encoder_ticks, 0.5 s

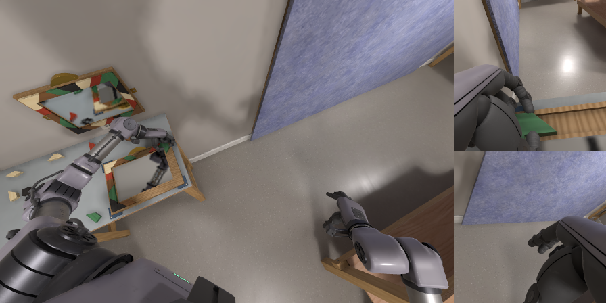R joints -7 56 128 -141 72 -148, 396 -305 140, 0 0 -100, 100 0 0, 96, tips 15 -12 123, 26 105 124, 5 106 125, -16 106 122, -40 102 103. L joints -7 54 90 91 -65 -27, 384 447 15, -26 -35 -90, -90 43 9, 13, tips 15 -26 109, 22 -63 110, 5 -45 63, -12 -43 56, -28 -40 50. Torso joints 528. Base. Head 25 67. Camera 213 25 757, 35 17 -92, 42 -91 0
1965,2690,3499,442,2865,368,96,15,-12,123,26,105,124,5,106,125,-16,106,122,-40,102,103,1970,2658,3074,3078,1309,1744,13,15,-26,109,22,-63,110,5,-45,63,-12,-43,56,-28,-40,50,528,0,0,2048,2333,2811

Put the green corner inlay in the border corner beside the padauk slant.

1965,2690,3499,442,2865,368,96,15,-12,123,26,105,124,5,106,125,-16,106,122,-40,102,103,1964,2677,3089,3091,1315,1758,27,15,-16,108,23,-75,109,5,-44,68,-12,-41,60,-28,-39,54,528,0,0,2048,2332,2811
